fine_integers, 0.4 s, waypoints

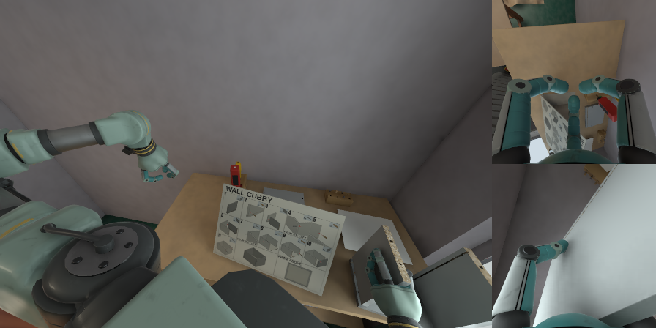R 503 -118 999, 92 40 0, -40 91 -8, 7, tips 0 -18 146, 4 8 141, -5 7 143. L 251 573 1095, 20 18 -96, 56 78 26, 18, tips 0 17 132, 15 -9 132, -15 -9 132. Base. Head 39 39. Camera 89 56 1511, 61 49 -63, 63 -78 0
50321,-11829,99881,-3879,15258,2582,740,0,-1780,14565,367,777,14149,-517,701,14312,25094,57338,109454,9259,28329,3542,1801,0,1671,13221,1501,-868,13238,-1467,-852,13231,0,0,0,6810,6743

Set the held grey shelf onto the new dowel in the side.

50233,-11833,97937,-3830,15380,2600,4643,0,2199,11487,-2976,-1718,9735,3256,-1821,9416,25126,57351,109401,9261,28329,3541,1823,0,1752,13222,1420,-808,13205,-1495,-877,13243,2,-1,3,6807,6743
